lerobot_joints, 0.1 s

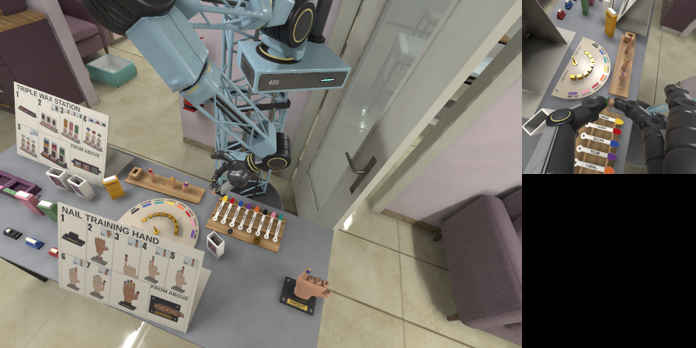R joints 62 73 39 139 73 -83 97, 305 -272 200, -32 -56 -77, -91 41 9, 9, tips 0 -16 175, 30 101 174, 0 16 177, -30 98 175. Torso joints 800. Base. Camera 819 -395 884, -57 33 -76, 33 93 15
{"j1.pos": 62.0, "j2.pos": 72.8, "j3.pos": 39.1, "j4.pos": 138.6, "j5.pos": 73.0, "j6.pos": -82.9, "j7.pos": 97.4, "grip.pos": 6, "thumb_x.pos": 0.0, "thumb_y.pos": -15.8, "thumb_z.pos": 175.0, "index_x.pos": 30.3, "index_y.pos": 100.8, "index_z.pos": 174.2, "middle_x.pos": 0.0, "middle_y.pos": 16.3, "middle_z.pos": 177.4, "ring_x.pos": -30.3, "ring_y.pos": 98.1, "ring_z.pos": 175.3, "t1.pos": 800.1, "forward.pos": 0.0, "left.pos": 0.0, "turn_left.pos": 0.0}

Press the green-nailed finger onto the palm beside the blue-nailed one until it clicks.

{"j1.pos": 57.8, "j2.pos": 72.7, "j3.pos": 43.8, "j4.pos": 135.1, "j5.pos": 79.8, "j6.pos": -84.2, "j7.pos": 96.3, "grip.pos": 0, "thumb_x.pos": 0.0, "thumb_y.pos": 3.8, "thumb_z.pos": 166.2, "index_x.pos": 30.3, "index_y.pos": 100.3, "index_z.pos": 174.3, "middle_x.pos": 0.0, "middle_y.pos": -15.1, "middle_z.pos": 161.4, "ring_x.pos": -30.3, "ring_y.pos": 98.3, "ring_z.pos": 175.3, "t1.pos": 799.3, "forward.pos": 0.0, "left.pos": 0.0, "turn_left.pos": 0.0}
